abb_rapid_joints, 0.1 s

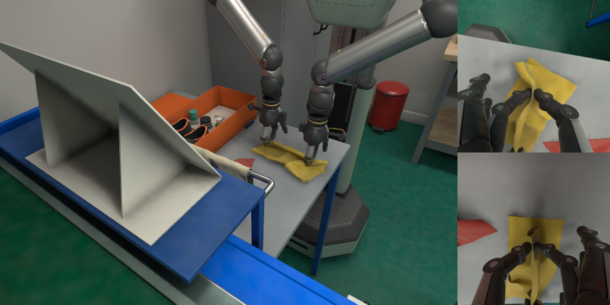R joints 88 16 -125 97 -55 -7 -12, 461 -81 44, 0 0 -100, -100 -3 0, 0, tips 0 -11 144, 23 77 145, 0 7 145, -23 86 142. L joints 86 18 -123 94 -56 -6 -9, 475 90 42, 0 -1 -100, 100 10 0, 0, tips 0 8 147, 23 -78 145, 0 -9 148, -23 -80 145. Torso joints 886. Base. Camera 1274 372 711, -62 -49 -61, -59 80 -5
T_ROB_R: MoveAbsJ [87.6,16.2,-124.7,97.2,-54.8,-6.9,-12.2], vmax, fine, tool0;
T_ROB_R: g_MoveTo 0.5;
T_ROB_R: Set_thumb [0.0,-11.3,143.7];
T_ROB_R: Set_index [23.0,77.3,144.9];
T_ROB_R: Set_middle [0.0,6.9,144.5];
T_ROB_R: Set_ring [-23.0,86.1,141.8];
T_ROB_L: MoveAbsJ [86.2,17.9,-122.7,94.4,-55.7,-6.2,-8.9], vmax, fine, tool0;
T_ROB_L: g_MoveTo 0.0;
T_ROB_L: Set_thumb [0.0,8.1,146.5];
T_ROB_L: Set_index [23.0,-77.9,144.8];
T_ROB_L: Set_middle [0.0,-8.9,148.1];
T_ROB_L: Set_ring [-23.0,-79.7,144.5];
Set_torso [886.3];
Set_base [0.0,0.0,0.0];

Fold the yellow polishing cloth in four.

T_ROB_R: MoveAbsJ [89.3,16.4,-124.0,97.2,-55.9,-5.1,-12.8], vmax, fine, tool0;
T_ROB_R: g_MoveTo 0.0;
T_ROB_R: Set_thumb [0.0,-5.5,141.5];
T_ROB_R: Set_index [23.0,77.4,144.8];
T_ROB_R: Set_middle [0.0,-1.2,141.2];
T_ROB_R: Set_ring [-23.0,86.0,141.9];
T_ROB_L: MoveAbsJ [87.8,17.9,-122.2,94.0,-56.6,-4.4,-9.1], vmax, fine, tool0;
T_ROB_L: Set_thumb [0.0,-4.6,140.6];
T_ROB_L: Set_index [23.0,-78.0,144.7];
T_ROB_L: Set_middle [0.0,9.0,140.2];
T_ROB_L: Set_ring [-23.0,-79.1,144.9];
Set_base [-0.1,0.0,0.0];
